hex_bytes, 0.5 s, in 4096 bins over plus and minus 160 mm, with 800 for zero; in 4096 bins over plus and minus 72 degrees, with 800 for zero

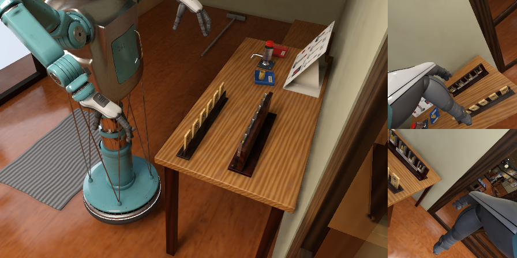R -217 663 741, 0 100 0, 95 0 -31, 96, tips 15 -12 123, 21 106 124, 4 106 125. L 10 507 1133, 0 100 0, -95 0 31, 96, tips 15 12 123, 21 -106 124, 4 -106 125. Base. Camera 1810, 3 65 76, 100 -4 0

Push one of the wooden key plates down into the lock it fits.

800800800800800800000800800800800800800800800800800800800800800800000800800800800800800800800800A3431178F
